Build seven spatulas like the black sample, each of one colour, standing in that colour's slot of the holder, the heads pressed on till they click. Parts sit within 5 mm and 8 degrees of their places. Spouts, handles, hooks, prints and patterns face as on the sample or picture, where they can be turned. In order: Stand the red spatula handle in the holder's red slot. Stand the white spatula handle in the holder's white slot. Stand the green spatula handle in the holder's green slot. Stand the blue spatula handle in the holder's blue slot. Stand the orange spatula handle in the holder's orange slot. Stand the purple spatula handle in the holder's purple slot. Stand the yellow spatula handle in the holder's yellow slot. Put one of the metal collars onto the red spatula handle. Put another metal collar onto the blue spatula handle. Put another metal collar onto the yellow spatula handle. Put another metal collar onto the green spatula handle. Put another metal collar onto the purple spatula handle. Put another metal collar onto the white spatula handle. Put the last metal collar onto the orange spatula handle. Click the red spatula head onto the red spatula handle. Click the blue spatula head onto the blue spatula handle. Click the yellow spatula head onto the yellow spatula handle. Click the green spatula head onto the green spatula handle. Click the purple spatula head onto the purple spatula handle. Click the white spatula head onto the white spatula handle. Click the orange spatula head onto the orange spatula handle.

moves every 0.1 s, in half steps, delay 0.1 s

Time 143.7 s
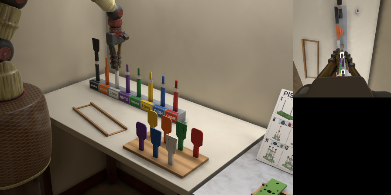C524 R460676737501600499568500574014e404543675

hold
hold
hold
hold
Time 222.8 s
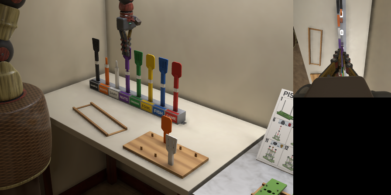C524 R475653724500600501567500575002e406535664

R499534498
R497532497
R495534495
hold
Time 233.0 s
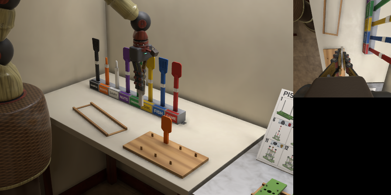C524 R492662648500600499567500574003e410528632

R444464622
R444464622
R444464624
R444464624
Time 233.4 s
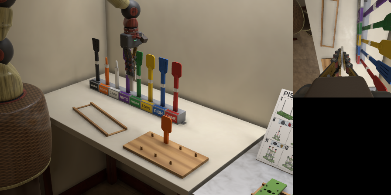C524 R482656670500600500567500574003e403526639

R444464624
R444464624
R444464622
R444464622
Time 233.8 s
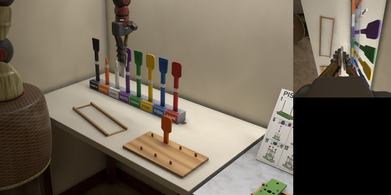C524 R471649695500600500567500574003e397524647

R444466622
R446466622
R452468615
R462474604
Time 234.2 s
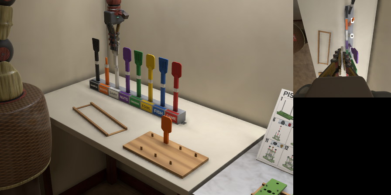C524 R460642720500600500567500574003e393525656

R484484581
R506494555
R515500529
R514500510
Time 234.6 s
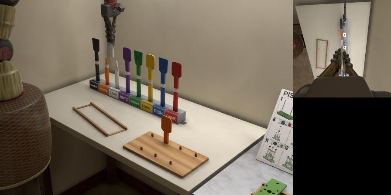C524 R456640739499600500567501574003e394529666

R506496500
hold
R499496498
hold
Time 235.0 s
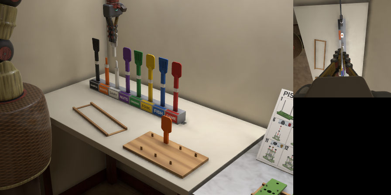C524 R457640740499600501567500574003e394529666

hold
hold
R502498494
R504498493
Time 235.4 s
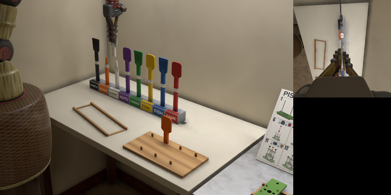C524 R457640740499600500567500574003e394529667

hold
hold
hold
R506502491
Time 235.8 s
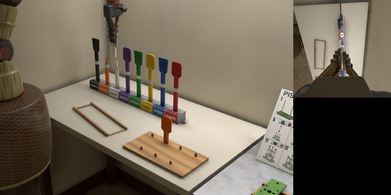C524 R458640739499600500567500574003e395529666

R512508485501502498500
R512516485
R507518489
R504520495
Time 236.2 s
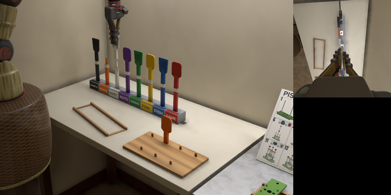C524 R460643737500600501568499573003e396530666

R501520498
R499518498
R499514498
hold
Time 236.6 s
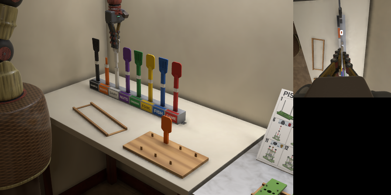C524 R460648737500600500568500573003e397532667

hold
hold
hold
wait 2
R499508496
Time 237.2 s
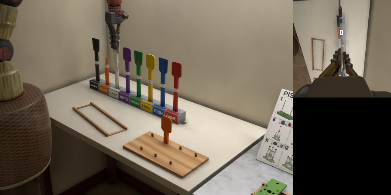C524 R460648737500600501568499573003e397532667

R499518496
R499528496
R501530498
R499534498
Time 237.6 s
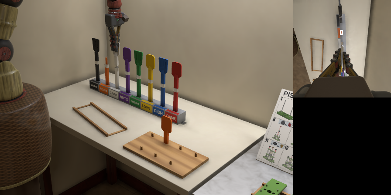C524 R460652737500600501568499573002e398533669

R499538496
R499534496
R497532495
R498534493
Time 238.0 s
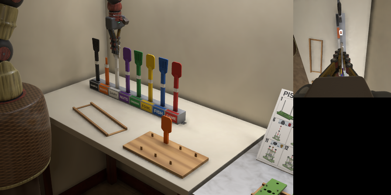C524 R460655738501600501568499573003e399535670

hold
hold
hold
hold
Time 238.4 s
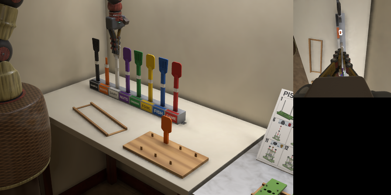C524 R461655738500600501568499573003e400535670

R494524492
R494514490
R494506490
R494500490498500501520
R496500493
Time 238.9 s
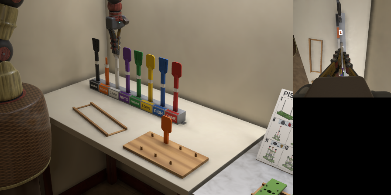C524 R461655738500600501568499573002e399535670

R497498495500500500500
hold
hold
R499498496
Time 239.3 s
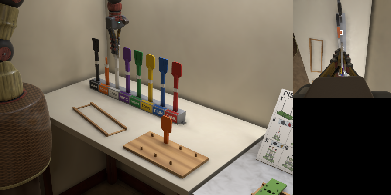C524 R460655738500600500568500573008e399534669

hold
hold
R499494496
R499482496
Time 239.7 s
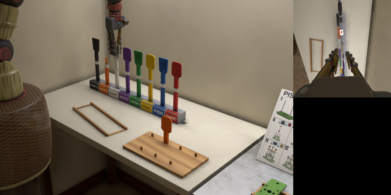C524 R460655737500600500568500573026e399534669

R501462498
R501430498
R502404494
R507400483
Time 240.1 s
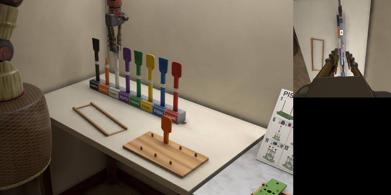C524 R460648737500600500568500573026e397532667

R516420465
R532462436
R545500411
R552530392
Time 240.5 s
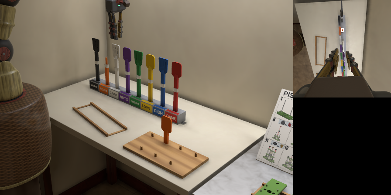C524 R464633729500600501568499573026e395526658

R557536383
R558540379
R557540381
R555542380
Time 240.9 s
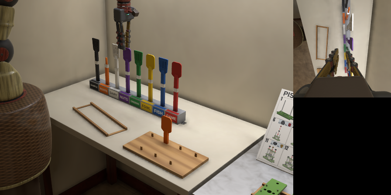C524 R474640708500600501568499573026e399525652

R555542380
R557542381
R557540383
R555542382
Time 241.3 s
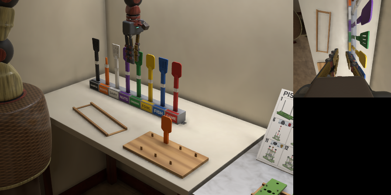C524 R486649684500600501568499573026e405527644

R555542382
R555540382
R555540382498498499500
R557540383
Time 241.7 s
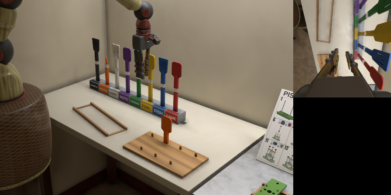C524 R499659657499600501568500573026e417533633

R556542385
R556540385
R554540384
R551538389
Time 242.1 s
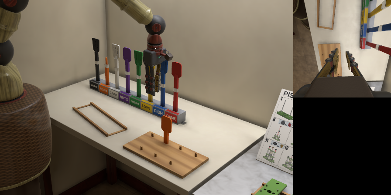C524 R511668633499600501567500574026e428541624

R546534400
R535524423
R525516447
R514508471
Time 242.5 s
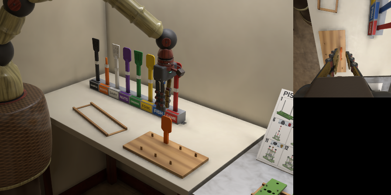C524 R520674615499600501567500574026e434546617

R506502487
R499498496
hold
R498496499
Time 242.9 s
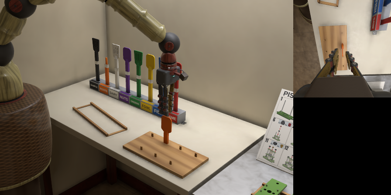C524 R522676611500600500567500574026e435548615

hold
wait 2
R496496501
R493496502
R493496502
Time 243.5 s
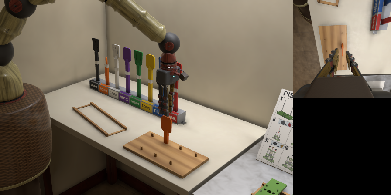C524 R522676611500600500567500574026e435548615

hold
hold
R498498501
R498510501
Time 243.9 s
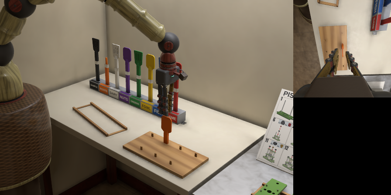C524 R522676611500600500567500574026e435548615

R499526502
R499548502
R499562502
R496560501
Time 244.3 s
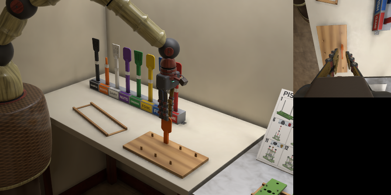C524 R522686612499600500567500574026e439553615

R496544499501500498500
R496524499
R496512501
hold
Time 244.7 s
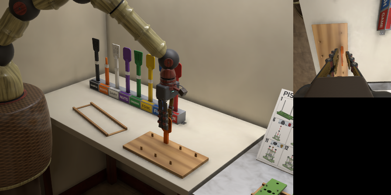C524 R522692612500600500567500574026e441557615

R496500501
hold
R498496499500500500474
R498496499
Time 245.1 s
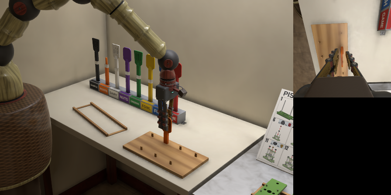C524 R522693612500600500567500574026e441557615

hold
hold
hold
hold
